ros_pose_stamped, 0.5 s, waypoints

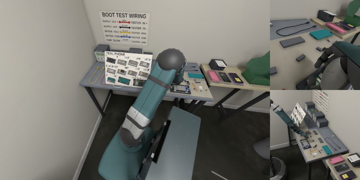R -16 -619 908, 33 -31 -89, -65 -76 2, 13, tips 17 27 106, 18 67 108, 7 44 75. Base. Head -59 50. Camera -20 107 1540, 33 -55 -77, -86 -51 0
pose: {position: {x: -0.0157, y: -0.6194, z: 0.9080}, orientation: {x: 0.912, y: -0.336, z: 0.218, w: 0.092}}
gripper: {position: 0.0133}
thumb: {thumb_x: 0.0170, thumb_y: 0.0269, thumb_z: 0.1063}
index: {index_x: 0.0175, index_y: 0.0666, index_z: 0.1079}
middle: {middle_x: 0.0066, middle_y: 0.0438, middle_z: 0.0747}
base: {forward: 0.0000, left: 0.0000, turn_left: 0.000}
head: {pan: -1.035, tilt: 0.874}

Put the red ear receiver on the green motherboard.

pose: {position: {x: -0.0163, y: -0.6195, z: 0.9079}, orientation: {x: 0.912, y: -0.334, z: 0.220, w: 0.091}}
gripper: {position: 0.0130}
thumb: {thumb_x: 0.0170, thumb_y: 0.0275, thumb_z: 0.1059}
index: {index_x: 0.0175, index_y: 0.0663, index_z: 0.1071}
middle: {middle_x: 0.0066, middle_y: 0.0438, middle_z: 0.0740}
base: {forward: 0.1047, left: -0.0062, turn_left: -0.122}
head: {pan: -1.033, tilt: 0.875}
